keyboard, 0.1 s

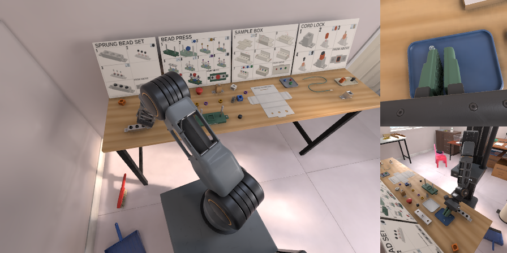R -218 669 596, -14 58 80, 98 -1 18, 6. Camera 703, 0 81 58, 100 0 0

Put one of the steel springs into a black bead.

> r3 x1
